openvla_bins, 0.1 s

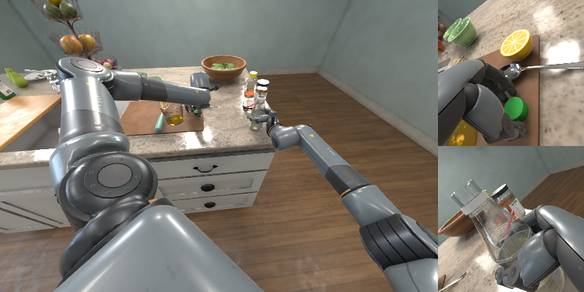R 164 -148 688, -69 -28 66, 69 -53 49, 38, tips 17 17 122, 26 70 124, 6 73 123, -15 78 120. L -123 -187 790, 0 68 73, 59 59 -55, 43, tips 17 -17 124, 26 -77 125, 6 -76 124, -15 -76 121. Camera 477, 0 -68 -73

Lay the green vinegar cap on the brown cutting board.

128 128 128 128 128 128 62 127 118 130 128 133 129 128 131 129 128 130 128 128 125 125 128 128 128 135 128 132 128 128 125 128 128 124 128 128 124 128
